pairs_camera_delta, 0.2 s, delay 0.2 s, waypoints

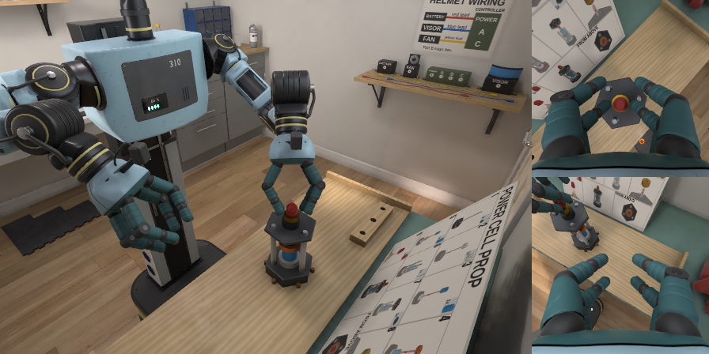R -148 83 463, 66 69 29, -21 55 -81, 31, tips 19 -23 131, 19 23 131, -19 23 131, -19 -23 131. L 50 55 551, 2 100 -2, -100 2 0, 36, tips 19 26 131, 19 -26 131, -19 -22 129, -19 22 130. Base. Camera 553, -1 -83 -56

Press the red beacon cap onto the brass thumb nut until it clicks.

R: position x=+0 y=+0 z=+1 rotation rx=+0.0 ry=-0.7 rz=+0.1 grip=-1 index index_x=+0 index_y=+0 index_z=+0 middle middle_x=+0 middle_y=+0 middle_z=+0 ring ring_x=+0 ring_y=+0 ring_z=+0 | L: position x=+0 y=-7 z=+3 grip=+1 thumb thumb_x=+0 thumb_y=+0 thumb_z=+0 index index_x=+0 index_y=+0 index_z=+0 middle middle_x=+0 middle_y=-3 middle_z=+1 ring ring_x=+0 ring_y=+3 ring_z=+1 | base forward=+1 left=-1 turn_left=+0.0
